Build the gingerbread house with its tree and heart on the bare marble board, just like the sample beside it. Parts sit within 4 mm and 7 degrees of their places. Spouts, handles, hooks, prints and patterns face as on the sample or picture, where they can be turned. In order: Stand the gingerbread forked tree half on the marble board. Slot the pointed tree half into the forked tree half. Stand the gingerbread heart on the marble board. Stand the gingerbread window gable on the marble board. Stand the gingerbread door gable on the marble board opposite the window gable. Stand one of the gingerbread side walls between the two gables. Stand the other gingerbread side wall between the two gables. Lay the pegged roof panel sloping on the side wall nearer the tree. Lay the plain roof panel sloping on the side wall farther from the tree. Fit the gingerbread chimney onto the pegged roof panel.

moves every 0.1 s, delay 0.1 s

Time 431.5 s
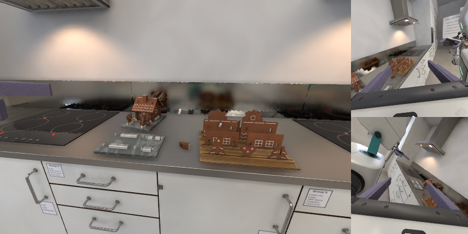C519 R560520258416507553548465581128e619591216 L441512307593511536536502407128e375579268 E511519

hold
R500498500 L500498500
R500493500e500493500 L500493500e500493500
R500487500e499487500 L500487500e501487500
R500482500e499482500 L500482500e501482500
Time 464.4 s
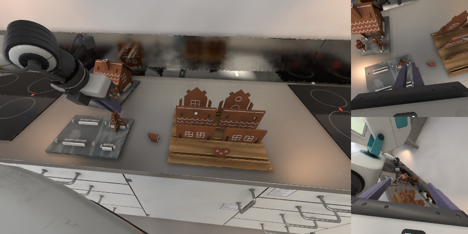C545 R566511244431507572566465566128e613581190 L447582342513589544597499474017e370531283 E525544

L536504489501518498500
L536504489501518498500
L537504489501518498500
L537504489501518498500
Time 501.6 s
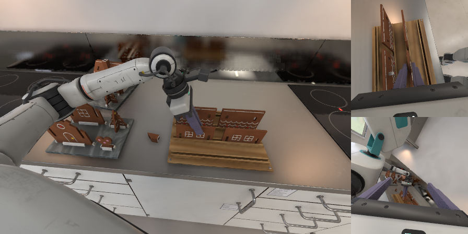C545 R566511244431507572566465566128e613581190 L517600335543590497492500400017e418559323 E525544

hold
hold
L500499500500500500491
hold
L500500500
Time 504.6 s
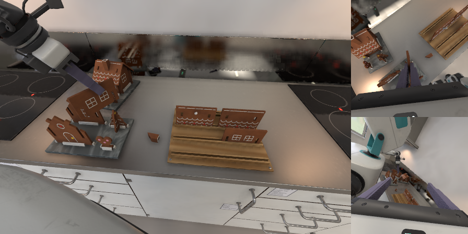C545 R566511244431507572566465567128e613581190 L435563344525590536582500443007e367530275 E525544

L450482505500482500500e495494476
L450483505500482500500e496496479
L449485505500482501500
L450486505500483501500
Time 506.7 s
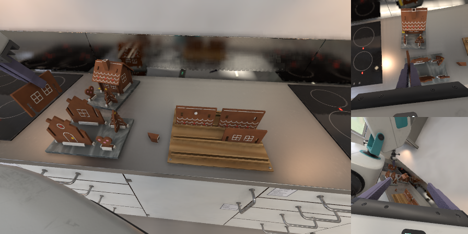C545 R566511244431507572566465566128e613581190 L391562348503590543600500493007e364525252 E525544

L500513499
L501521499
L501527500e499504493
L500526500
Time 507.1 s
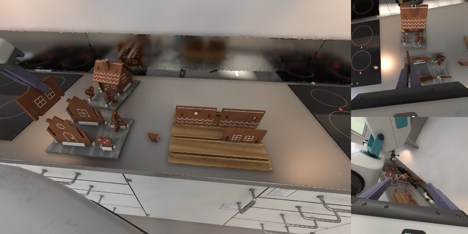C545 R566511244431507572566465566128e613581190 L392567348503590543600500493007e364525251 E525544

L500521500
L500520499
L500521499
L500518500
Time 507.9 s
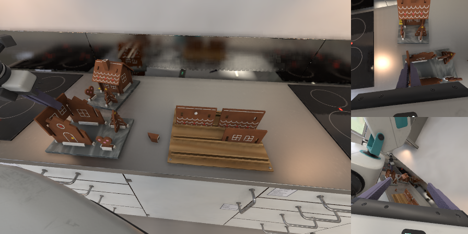C545 R566511244431507572566465566128e613581190 L392584348503590543600500493007e364525248 E525544

L502506500
L501506500
L501508499
L501508500500501500500
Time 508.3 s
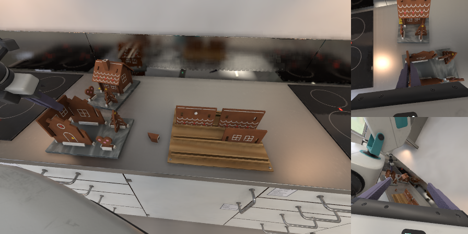C544 R566511244431507572566465566128e613581190 L392586348503590544600500493007e364525248 E525544

L500505500
L500503500500500500500
hold
hold
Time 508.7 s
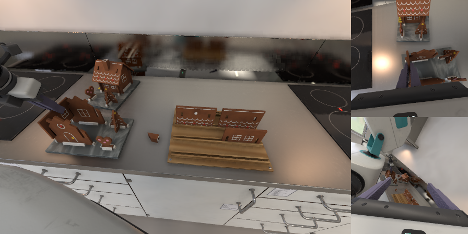C544 R566511244431507572566465566128e613581190 L392589348503590544600500492007e364525248 E525544

hold
hold
hold
L500504500
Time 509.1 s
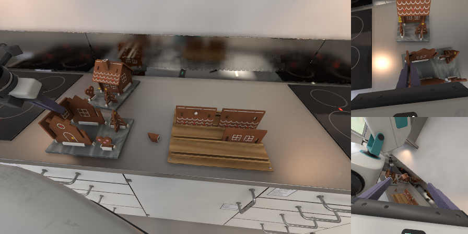C545 R566511244431507572566465566128e613581190 L392589348503590544600500492007e364525248 E525544

L500509500e499504499
L500514500
L500515500
L500513499
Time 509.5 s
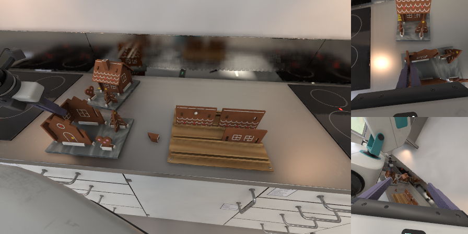C545 R566511244431507572566465566128e613581190 L392593348503590544600500492007e363526249 E525544

L500511499
L500508500
L500505500
hold
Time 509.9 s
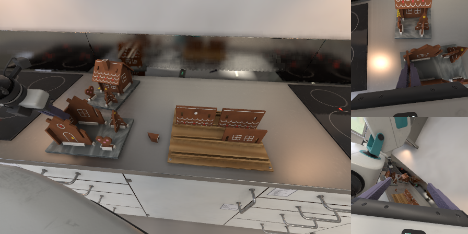C545 R566511244431507572566465566128e613581190 L392598348503590544600500492007e363526249 E525544

hold
hold
L500500500500500500510
hold
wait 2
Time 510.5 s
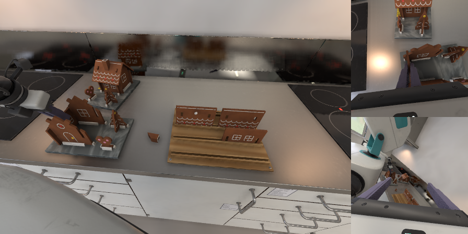C545 R566511244431507572566465566128e613581190 L392598348503590544600500492010e363526249 E525544

hold
hold
L500497498
L500492496
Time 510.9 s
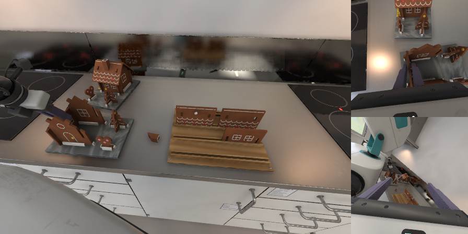C545 R566511244431507572566465566128e613581190 L392598348503590544600500492017e363526249 E525544

L500482492
L499472487
L498467487
L500469490e501501490
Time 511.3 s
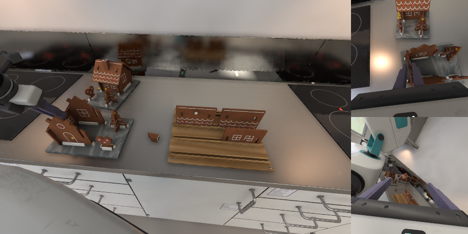C545 R566511244431507572566465566128e613581190 L391590344503590544600500493017e364524244 E525544

L507476495500502500500
L519485498500505500500
L533492498500509500500
L546497498499513500500
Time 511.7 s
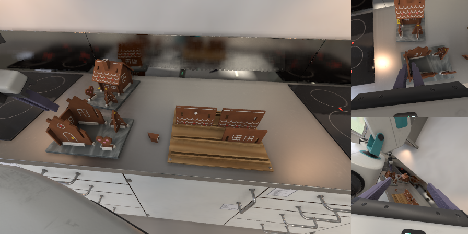C545 R566511244431507572566465566128e613581190 L395580341505590544599500489017e364524243 E525544

L553500498499515500500
L555502497500515500500e499507530
L556502497500515499500
L556502497500516499500
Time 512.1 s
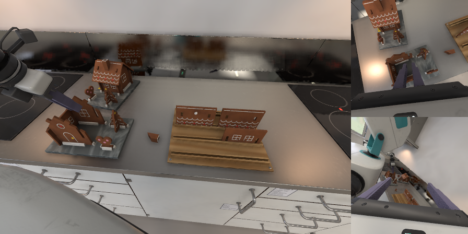C545 R566511244431507572566465566128e613581190 L417579340513590541595501468017e363526253 E525544

L556504496500516499500
L556503497500515499500
L556503497500515500500
L556503496500515500500
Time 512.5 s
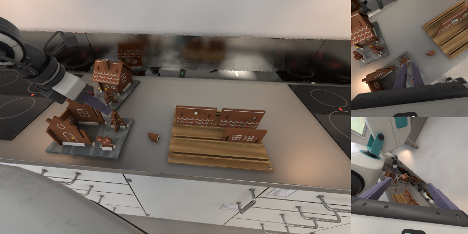C545 R566511244431507572566465566128e613581190 L442580339523590537585500447017e366530272 E525544

L555503497500515499500
L555503497500516499500
L555503496500516500500e535518549
L555502496500515500500
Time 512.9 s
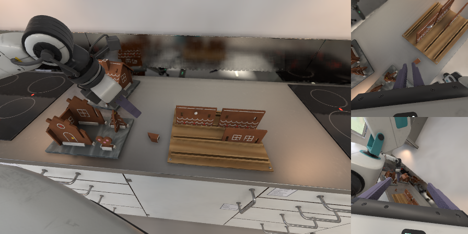C545 R566511244431507572566465566128e613581190 L466582338531590530570500428017e376539296 E525544

L555502496500515499500
L555503496500515499500
L555503496500515499500
L555503495500516499500
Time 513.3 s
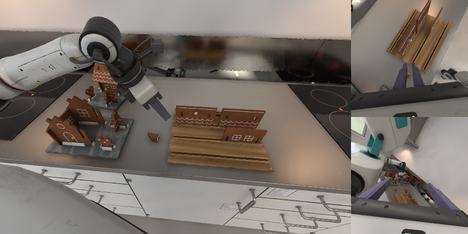C545 R566511244431507572566465566128e613581190 L491583337537590522552500414017e395546314 E525544

L555503496500516500500
L555502496500515500500
L554502496500515499500
L554503495500515499500
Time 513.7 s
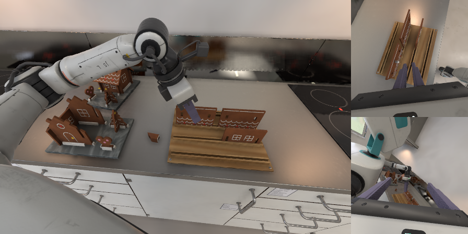C545 R566511244431507572566465566128e613581189 L515584335540591512530500404017e418549325 E525544

L554503496501515499500
L554502496501515499500
L551504496500514499500
L546506497500512499500
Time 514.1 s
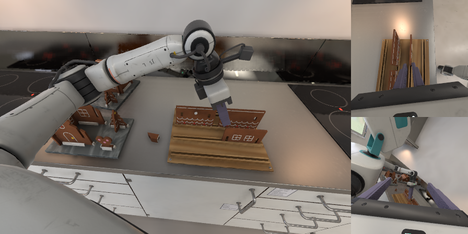C545 R566511244431507572566465566128e613581190 L539586333542591502506500400017e440550328 E525544

L535508498501509499500
L521510499
L509509500500501499500
L503506501
